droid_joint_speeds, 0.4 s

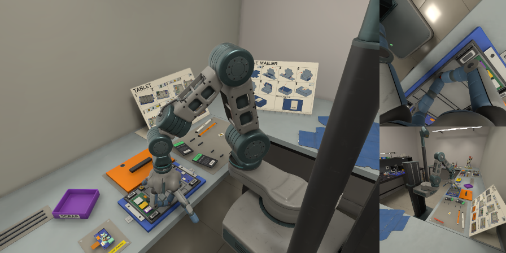R joints -1 -64 8 133 0 39 56, 344 256 844, 0 0 -100, 99 16 0, 160, tips 0 -126 136, 9 0 143, 0 125 137, -9 0 144. Torso joints 538. Base. Camera -138 514 1473, 68 -52 -52, -63 -78 -4

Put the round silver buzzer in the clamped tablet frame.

[0.00, 0.00, 0.00, 0.00, 0.00, 0.00, 0.00, 0.00, 0.000, 0.000, 0.000, 0.010, 0.000, 0.007, 0.000, 0.000, 0.000, -0.009, 0.000, 0.006, 0.000, 0.000, 0.000, 0.000]
